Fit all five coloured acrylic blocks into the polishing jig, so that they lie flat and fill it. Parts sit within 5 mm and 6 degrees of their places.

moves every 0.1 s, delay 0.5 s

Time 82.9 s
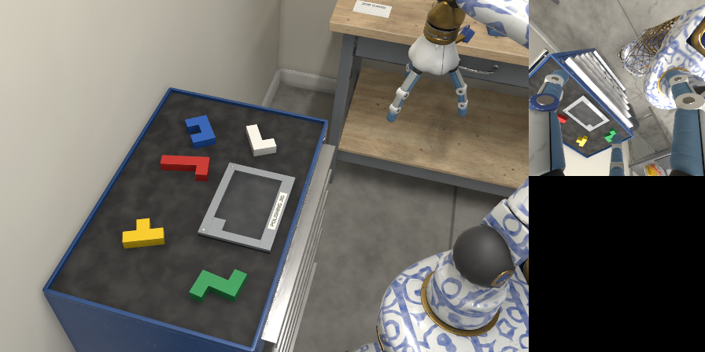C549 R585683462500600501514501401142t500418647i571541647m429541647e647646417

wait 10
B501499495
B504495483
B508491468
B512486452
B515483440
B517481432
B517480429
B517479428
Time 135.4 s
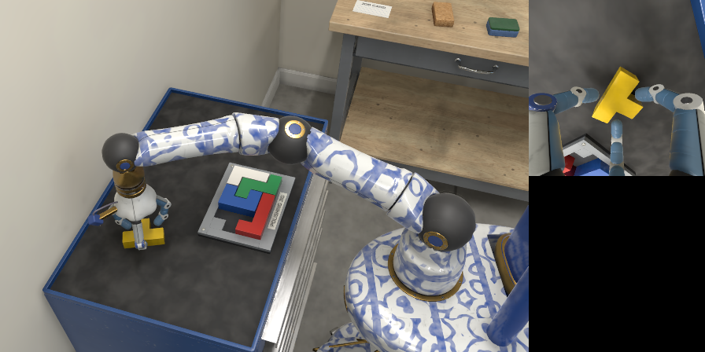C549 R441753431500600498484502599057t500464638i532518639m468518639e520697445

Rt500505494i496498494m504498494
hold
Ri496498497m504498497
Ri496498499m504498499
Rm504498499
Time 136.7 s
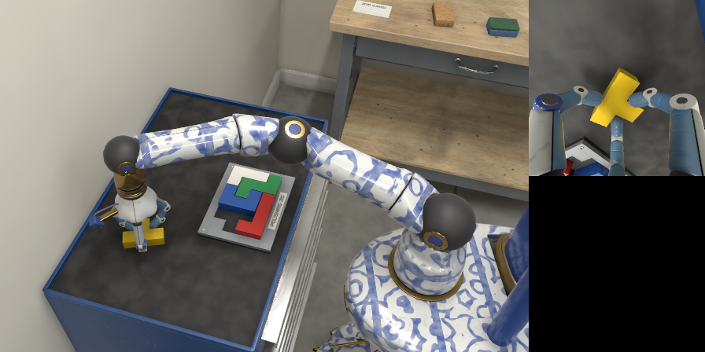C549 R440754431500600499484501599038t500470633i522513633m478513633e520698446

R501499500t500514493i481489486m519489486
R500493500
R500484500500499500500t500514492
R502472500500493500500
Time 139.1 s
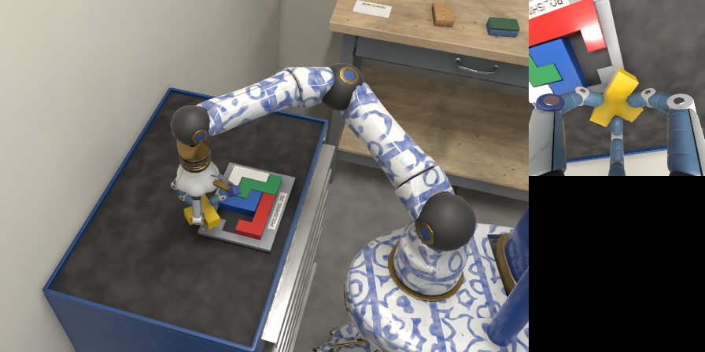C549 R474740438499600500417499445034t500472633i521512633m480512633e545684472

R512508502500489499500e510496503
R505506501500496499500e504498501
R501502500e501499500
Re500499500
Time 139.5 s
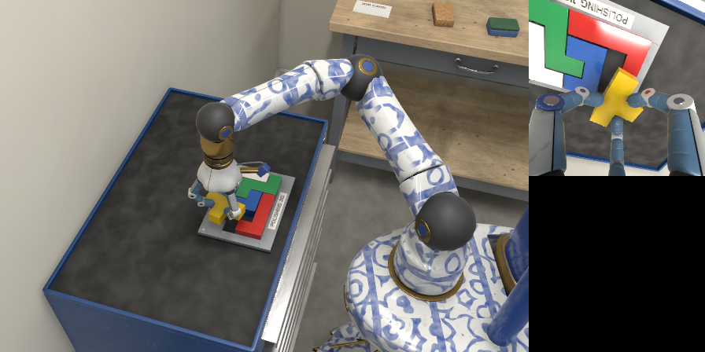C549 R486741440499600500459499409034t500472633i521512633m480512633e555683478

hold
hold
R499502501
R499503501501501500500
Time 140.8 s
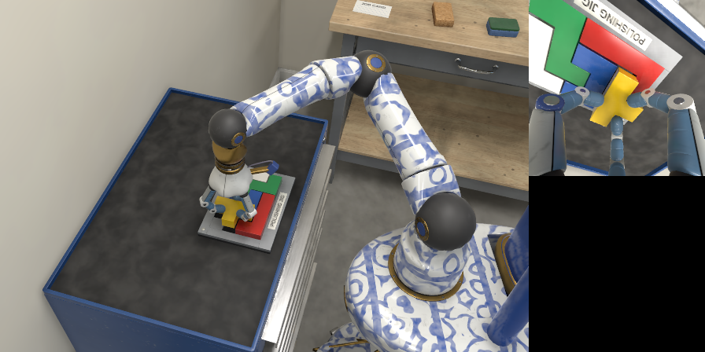C549 R490745441499600501472501404034t500472633i521512633m480512633e560683480

R500505500
R500504500
hold
hold
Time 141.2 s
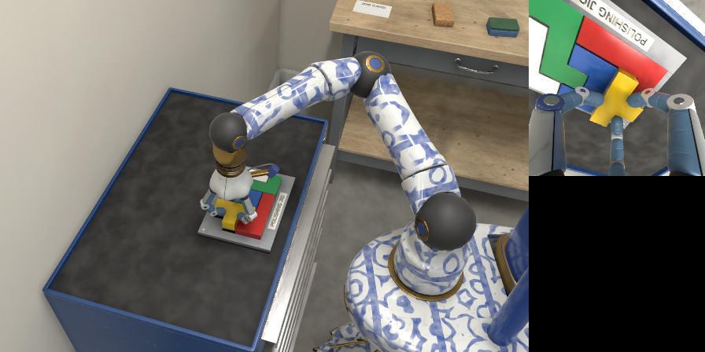C549 R490748441499600501472501404034t500472633i521512633m480512633e560684481

R500500500t500514493i481491487m518490487
Rt500507497i490495495m509495495
Rt500499500i500499500m501500500
Ri501500500m499500500
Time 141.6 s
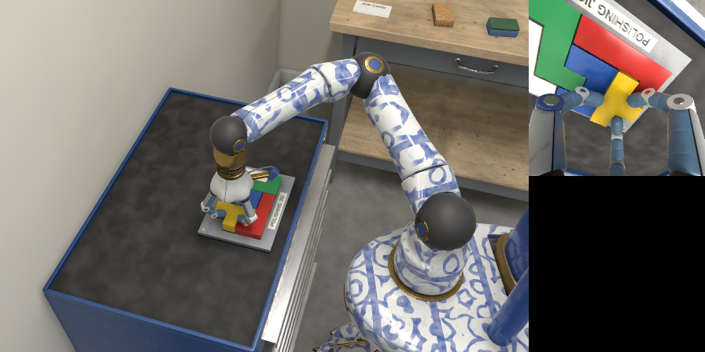C549 R490750442499600501472501404034t500472633i521512633m480512633e560684481

Rt500498500i502501500m498501500
Rt500497500i503502500m497502500
Rt500495501i506504499m493504499
Rt500497499
Rt500499499
Rm498501500
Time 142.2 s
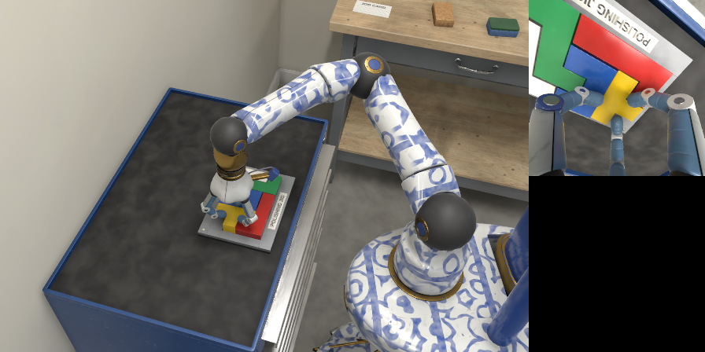C549 R490750442499600501472501404035t500471633i522512633m479512633e560685481

hold
R500495500
R500488500
R501475500
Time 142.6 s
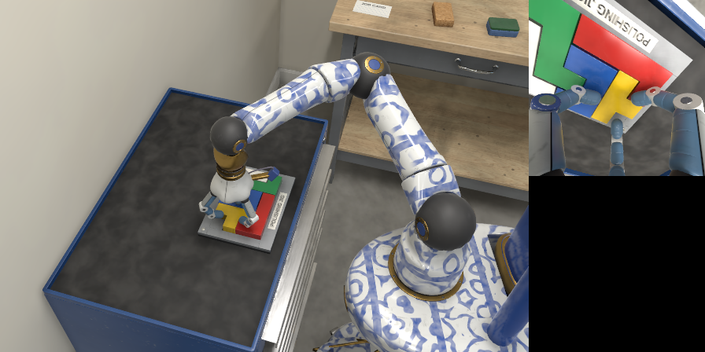C549 R490750442499600501472501404047t500467633i527515633m473515632e560685481

R502460500e505484494
R508450498e509480493
R516446495e515477493
R524448493e519476494
R528453492e522479495
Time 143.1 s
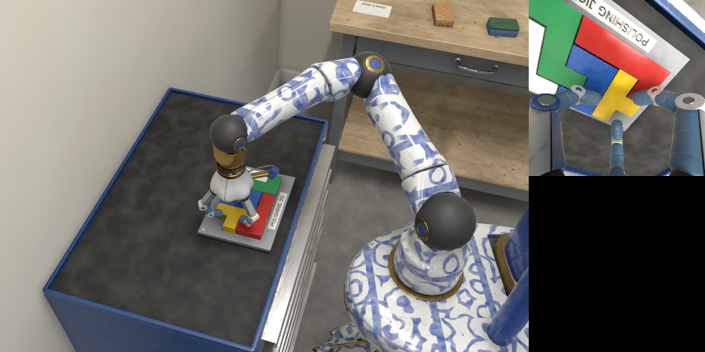C549 R490748442499600501472501404048t500467632i528516633m472516632e560683481

R525464493e518484496
R518477495e512490497
R510488497e506495499
hold
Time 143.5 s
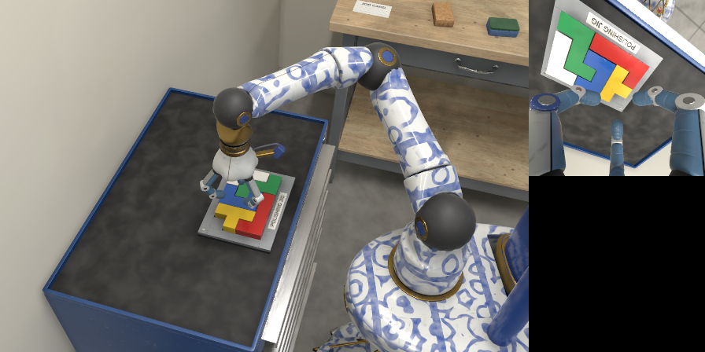C549 R494729441499600501472501404048t500467632i528516633m472516633e564675478

hold
R500500500
hold
hold
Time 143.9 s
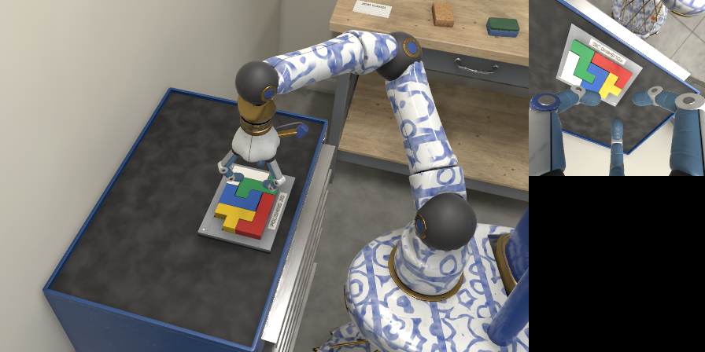C549 R503714438498600501473501404048t500467632i528516633m472516633e572668477

hold
hold
hold
hold
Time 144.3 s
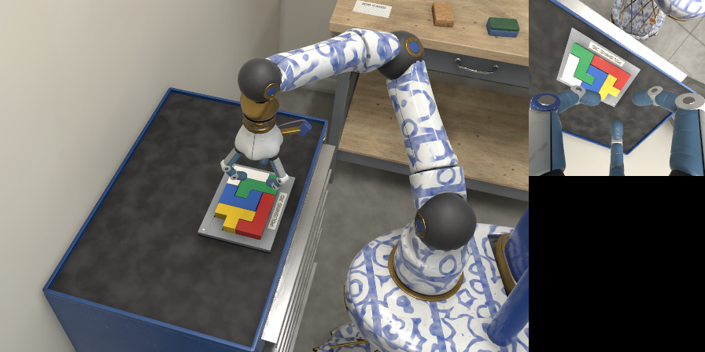C549 R504713437499600501473501404048t500467632i528516633m472516633e572668476

hold
hold
hold
hold
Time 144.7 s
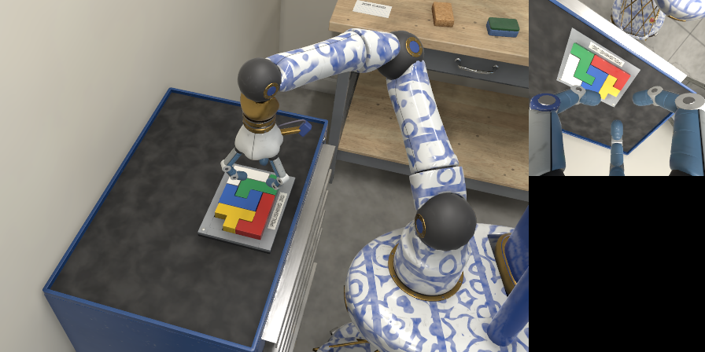C549 R505713437499600501473501404048t500467632i528516633m472516633e572668476

hold
hold
hold
hold
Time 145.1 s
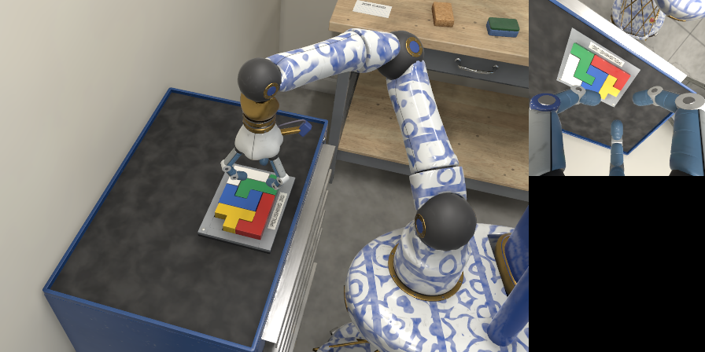C549 R505713437499600501473501404048t500467632i528516633m472516633e572668476

done
